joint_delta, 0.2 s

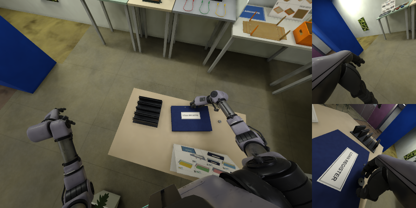R joints -3 39 77 77 -67 -82, 373 -453 843, 2 -1 -100, 48 88 0, 38, tips 15 20 124, 23 73 125, 5 73 125, -11 40 66, -27 37 59. L joints 15 23 95 10 -68 27, 575 432 1047, 14 -6 -99, -92 -39 -11, 96, tips 15 12 123, 26 -105 124, 5 -106 125, -16 -106 122, -40 -102 103. Torso joints 614. Base. Camera 212 -21 1702, 34 -14 -93, -37 -93 0

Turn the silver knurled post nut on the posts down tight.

R637453360426276229501t500500500i500500500r500501499l500500499 L500501500502500500500t500500500i500500500m500500500
